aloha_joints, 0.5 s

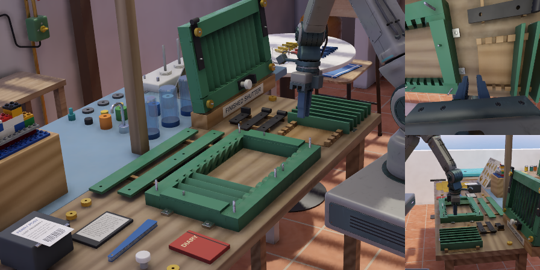R joints 10 34 -18 109 26 48 -54, 497 -153 875, -3 19 -98, 16 -97 -19, 18. Torso joints 499. Base. Camera -575 1304 1608, 66 -64 -40, -72 -69 -6
[0.174, 0.599, -0.307, 1.899, 0.451, 0.832, -0.941, 0.16, 0.499, 0.000, 0.000, 0.000]

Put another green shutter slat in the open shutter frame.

[0.222, 0.650, -0.412, 1.806, 0.362, 0.758, -1.000, 0.16, 0.498, 0.000, 0.000, 0.000]
